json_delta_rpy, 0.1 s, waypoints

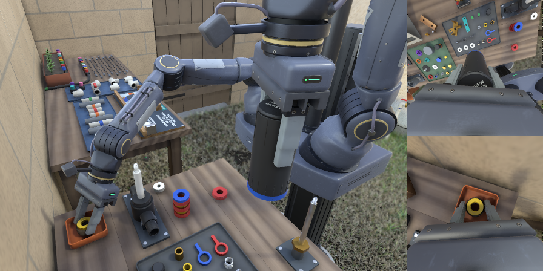R 742 -31 27, 51 23 -83, 41 -91 0, 44. L 469 293 371, 0 0 -100, -38 -93 0, 57. Base. Camera 694 496 556, -42 -74 -52, -87 49 0

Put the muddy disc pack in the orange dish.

{"right": {"position": {"x": 0.6, "y": -0.4, "z": -5.1}, "rotation": {"roll": 0.0, "pitch": -0.1, "yaw": 0.0}, "grip": 0.49}, "left": {"position": {"x": -0.3, "y": 0.6, "z": 0.5}, "rotation": {"roll": -0.1, "pitch": 0.0, "yaw": 0.0}, "grip": 0.43}, "base": {"forward": 0.5, "left": 0.5, "turn_left": 0.0}}
